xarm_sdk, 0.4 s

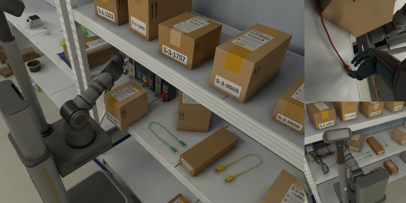R 353 210 24, -23 17 -96, -77 -64 7, 19, tips 13 24 103, 20 56 105, 5 57 104. Base. Camera -235 -887 1029, 49 57 -66, 76 -65 0
arm.set_servo_cartesian([352.8, 209.6, 23.7, 175.9, 15.9, -51.4])
arm.set_gripper_position(205)
arm.move_thumb(13.3, 24.5, 103.1)
arm.move_index(19.7, 56.5, 104.8)
arm.move_middle(5.2, 56.6, 104.2)
base.move(0.0, 0.0, 0.0)

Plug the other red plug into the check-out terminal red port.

arm.set_servo_cartesian([352.9, 209.3, 12.1, 175.9, 15.9, -51.4])
arm.set_gripper_position(299)
arm.move_thumb(12.6, 17.5, 104.4)
arm.move_index(20.4, 58.6, 105.4)
arm.move_middle(5.3, 58.7, 105.5)
